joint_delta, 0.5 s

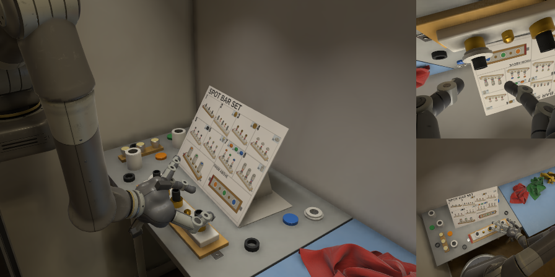R joints 80 59 7 132 -60 -72 -64, 407 -257 117, 90 16 -41, -3 95 30, 69, tips 0 -49 176, 30 124 158, 0 43 178, -30 125 157. Torso joints 870. Camera 76 -922 664, 43 78 -45, 87 -49 -2

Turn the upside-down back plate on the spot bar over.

R545672510263294284555499t500502500i500501498m500502500r500500500
